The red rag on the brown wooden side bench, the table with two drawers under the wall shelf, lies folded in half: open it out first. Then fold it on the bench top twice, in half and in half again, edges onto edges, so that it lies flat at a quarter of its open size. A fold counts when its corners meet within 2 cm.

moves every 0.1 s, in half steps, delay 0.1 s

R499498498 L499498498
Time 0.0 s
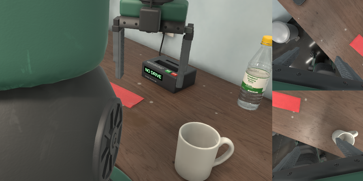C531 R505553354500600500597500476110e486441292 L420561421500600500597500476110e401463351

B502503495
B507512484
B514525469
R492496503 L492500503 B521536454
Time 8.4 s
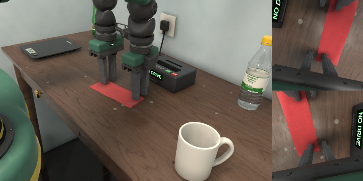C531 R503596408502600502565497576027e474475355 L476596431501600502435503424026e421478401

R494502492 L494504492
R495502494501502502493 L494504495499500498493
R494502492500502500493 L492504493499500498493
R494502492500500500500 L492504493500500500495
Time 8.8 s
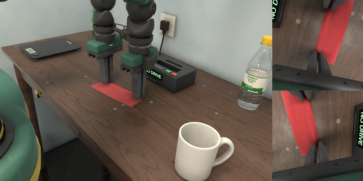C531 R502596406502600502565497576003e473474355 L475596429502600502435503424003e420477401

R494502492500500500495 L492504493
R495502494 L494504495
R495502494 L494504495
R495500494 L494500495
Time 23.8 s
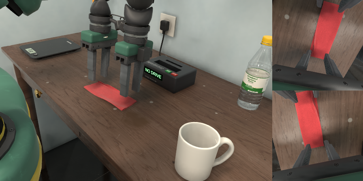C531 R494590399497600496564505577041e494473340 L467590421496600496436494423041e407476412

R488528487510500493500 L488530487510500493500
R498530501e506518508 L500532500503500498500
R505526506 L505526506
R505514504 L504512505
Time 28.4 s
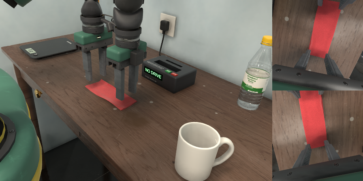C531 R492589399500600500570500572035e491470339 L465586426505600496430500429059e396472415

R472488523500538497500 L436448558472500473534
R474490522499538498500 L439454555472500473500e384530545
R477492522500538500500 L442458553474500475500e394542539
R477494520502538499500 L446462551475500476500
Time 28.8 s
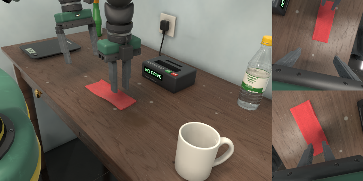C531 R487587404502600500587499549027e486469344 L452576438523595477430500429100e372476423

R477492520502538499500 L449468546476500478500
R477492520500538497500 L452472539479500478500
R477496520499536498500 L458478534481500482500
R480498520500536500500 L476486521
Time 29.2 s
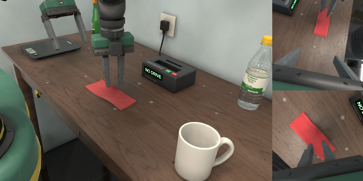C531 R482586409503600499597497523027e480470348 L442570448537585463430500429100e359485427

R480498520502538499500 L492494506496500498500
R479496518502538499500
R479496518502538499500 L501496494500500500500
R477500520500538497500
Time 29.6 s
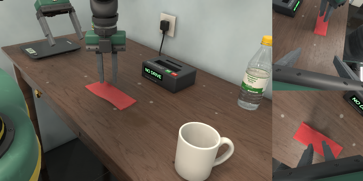C531 R477586413503600499600497495027e475471352 L440569450539583460430499429100e358486428

R477502520500538497500
R477502520500536500500
R480502520500536500500
R477504520502538499500
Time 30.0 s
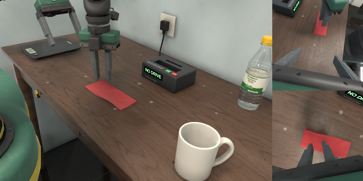C531 R472587418504600497595496468027e470474356 L440569450540582460430499429100e358486428

R477508520500538497500
R477508520500538497500e484524522
R477510520502536499500
R479518518502534499500
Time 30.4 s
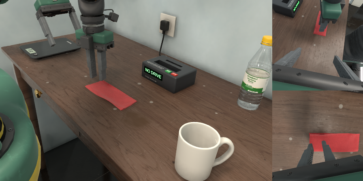C531 R468589423504600496582494443027e466478360 L440569450540583460430499429100e358486428

R482526516502532499500
R489518508502520499500
R497504502
hold
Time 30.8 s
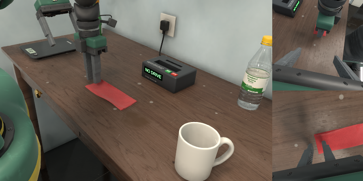C531 R464594426505600496570494429027e464482363 L440569450540583460430499429100e358486428

hold
hold
hold
L502498499
R503498498 L503498498
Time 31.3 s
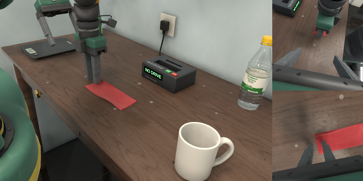C531 R465594426505600496570494429027e464482363 L440569450540583460430499429100e358486428

hold
hold
hold
R500498497
R500506497
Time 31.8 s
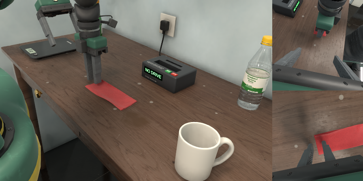C531 R465594426505600496570494429027e464482363 L440569450540583460430499429100e358486428

R500514497 L500496497
R500516497
R502514499
R502512499
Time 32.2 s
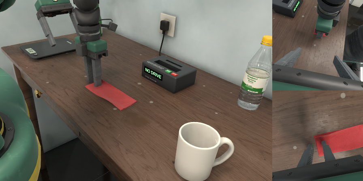C531 R465596426504600496570494429027e464484364 L440569450540583460430499429100e358486428

R502510499
R502508499
R502506499
hold
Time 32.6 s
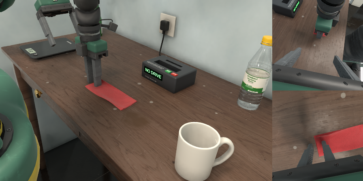C531 R465597426504600496570494429027e464484364 L440569450540583460430499429100e358487428

hold
R504506495500500500494
R505506494500500500486
R508504491
R506504491500500500493
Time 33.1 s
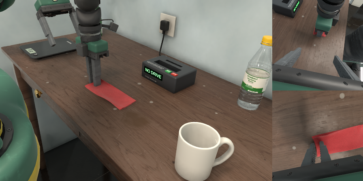C531 R466596426504600496570494429014e465483364 L440569450540583460430499429100e358487428

R507504490500500500493
R506506491500500500495
R507504490
hold
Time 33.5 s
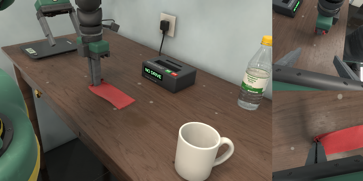C531 R467596425504600496570495429002e465482363 L440569450540583460430499429100e358487428

R504504492
R504502492
R507488490502500503500
R509470488505500506500
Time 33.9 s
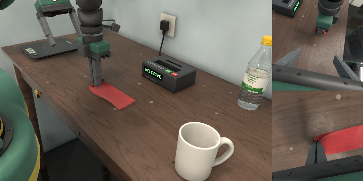C531 R468596424503600497570495429002e466481362 L440569450540582460430499429100e358487428

R512454486510500510500
R514446479512500513500
R524448472518500517500
R530456467516500518500
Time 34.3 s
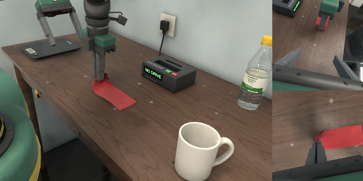C531 R471586420495600506570508429002e473470353 L440569450540582460429499429100e358486428

R522474476510500513500
hold
hold
hold
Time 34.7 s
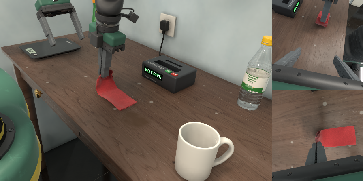C531 R474583417489599511569515429002e477467348 L440569450540583460430499429100e358487428

R500496497
hold
R506492488506500505500
R516486475516500515500
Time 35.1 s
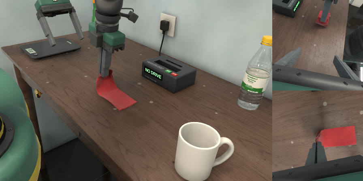C531 R474583417489599512569517430002e478467346 L440569450540582460430499429100e358486428

R527482462524500525500
R530486457526498528500
R532496459526498528500
R534504462526500528500
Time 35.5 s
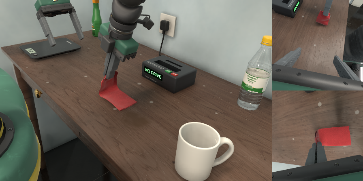C531 R480581409472592529564540435002e494466331 L440569450540582460430499429100e358486428

R535510464528500527500
R537516462528500527500
R537524462526500525500
R535536464524500525500
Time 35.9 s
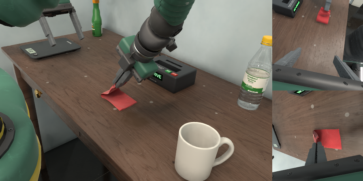C531 R488585401456577545555563445002e514480311 L440569450540583460430499429100e358487428

R530540470518500517500
R522538476509500508500
R512524483501500502522
R504506492
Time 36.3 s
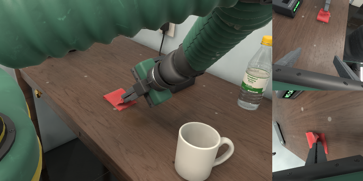C531 R493592396449569551549572451012e521494302 L440569450539583460430499429100e358487428

R500492497
R502490496
R505482494494500495500
R510470487482500483500
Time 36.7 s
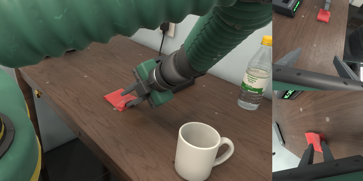C531 R493591396450571550550570449024e520491302 L440569450539583460430499429100e358487428

R510470487475500474500
R505478494474500472500
R500488503472500473534e435432573
R496494511471500472500e429444585
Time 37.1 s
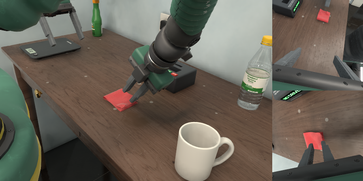C531 R495586394465587535561549438031e508473315 L440569450539583460430499429100e358487428

R490500520471500472500
R486502525471500472500
R482504529471500472500
R482506533473500470500
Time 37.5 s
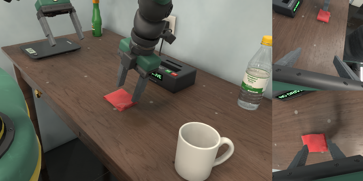C531 R492587400484598515568522430058e492466334 L440569450539583460430499429100e358486428

R483516530477500472500
R487528522480500477500
R494536512486500485500
R504534499
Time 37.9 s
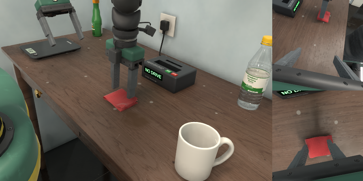C531 R490593405499600501570501429058e480470349 L440569450540583460430499429100e358486428

R507524492
R504510492
R501492494
R502476496
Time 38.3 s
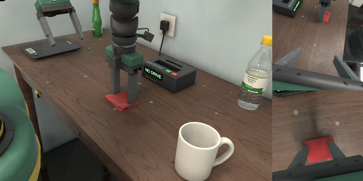C531 R490595405500600500570500429058e480471350 L440569450540583460430499429100e358486428

R486468485
R459472466
R453490460
R476510475
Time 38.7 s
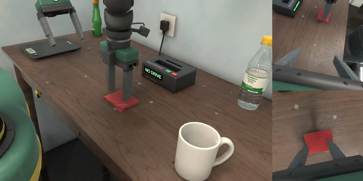C531 R484591400500600501570500429058e476465346 L440569450540582460429499429100e358486428

R497524490
R505528494
R505518494
R502506496
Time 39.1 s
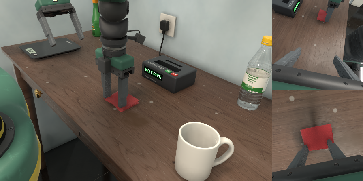C531 R484596398500600500570500429058e477467348 L440569450540583460430499429100e358486428

hold
hold
hold
R502470496
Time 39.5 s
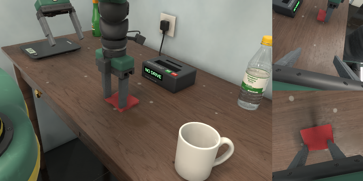C531 R484596398500600501570500429058e477467348 L440569450540583460430499429100e358486428

R504436495500500500540
R507410490500500500540
R512402483500500500536
R524406472
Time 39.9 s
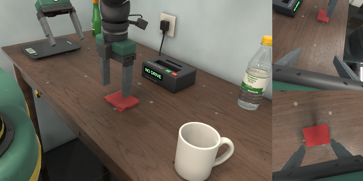C531 R486580397501600501570500429092e475458339 L440569450540582460429499429100e358486428

R534412462498500501500e500464440
R544424455
R548438451
R547452450
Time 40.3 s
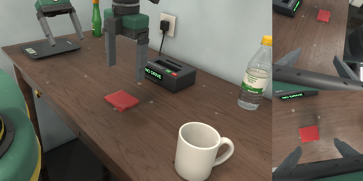C531 R494564388500600501570500429099e474451326 L440569450540582460430499429100e358487428

R544464452
R527480470
hold
R500498497
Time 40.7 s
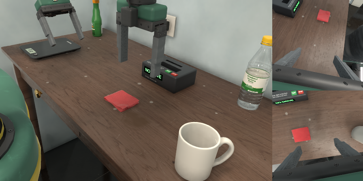C531 R500559382500600500570500429099e473448322 L440569450540583460430499429100e358487428

hold
hold
hold
hold
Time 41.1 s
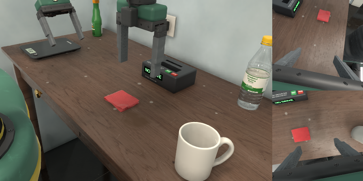C531 R500560382500600500570500429099e473449322 L440569450540583460430499429100e358487428

hold
hold
hold
hold
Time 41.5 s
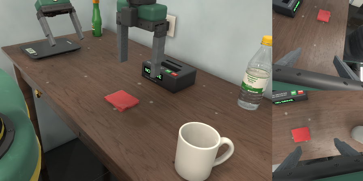C531 R500560382500600500570500429099e473449322 L440569450540583460430499429100e358487428

hold
hold
hold
hold
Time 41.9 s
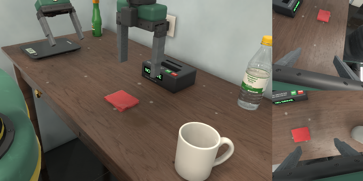C531 R500560382500600500570500429099e473449322 L440569450540583460430499429100e358487428

done
